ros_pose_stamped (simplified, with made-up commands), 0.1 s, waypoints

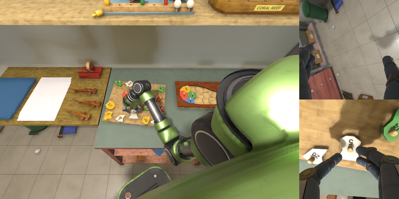R 507 -168 62, 0 0 -100, -34 -94 0, 26, tips 0 -22 146, 12 21 147, -12 21 147. L 188 526 2, 59 14 -80, -72 -36 -60, 126, tips 0 75 145, 12 -74 147, -12 -74 147. Base. Head -32 56. Camera 92 -37 819, 47 -30 -83, -53 -85 0
right_pose: {position: {x: 0.5067, y: -0.1680, z: 0.0620}, orientation: {x: 0.985, y: -0.175, z: 0.002, w: 0.000}}
right_gripper: {position: 0.0261}
right_thumb: {thumb_x: 0.0000, thumb_y: -0.0222, thumb_z: 0.1456}
right_index: {index_x: 0.0115, index_y: 0.0212, index_z: 0.1466}
right_middle: {middle_x: -0.0115, middle_y: 0.0208, middle_z: 0.1466}
left_pose: {position: {x: 0.1885, y: 0.5260, z: 0.0021}, orientation: {x: -0.793, y: 0.518, z: -0.222, w: 0.231}}
left_gripper: {position: 0.1261}
left_thumb: {thumb_x: 0.0000, thumb_y: 0.0752, thumb_z: 0.1454}
left_index: {index_x: 0.0115, index_y: -0.0741, index_z: 0.1465}
left_middle: {middle_x: -0.0115, middle_y: -0.0741, middle_z: 0.1465}
base: {forward: 0.0000, left: 0.0000, turn_left: 0.000}
head: {pan: -0.557, tilt: 0.977}

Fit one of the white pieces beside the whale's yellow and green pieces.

right_pose: {position: {x: 0.5068, y: -0.1680, z: 0.0620}, orientation: {x: 0.985, y: -0.175, z: 0.002, w: 0.000}}
right_gripper: {position: 0.0245}
right_thumb: {thumb_x: 0.0000, thumb_y: -0.0197, thumb_z: 0.1457}
right_index: {index_x: 0.0115, index_y: 0.0191, index_z: 0.1466}
right_middle: {middle_x: -0.0115, middle_y: 0.0189, middle_z: 0.1466}
left_pose: {position: {x: 0.1887, y: 0.5253, z: 0.0025}, orientation: {x: -0.793, y: 0.519, z: -0.221, w: 0.230}}
base: {forward: -0.0003, left: -0.0001, turn_left: 0.000}
head: {pan: -0.553, tilt: 0.976}
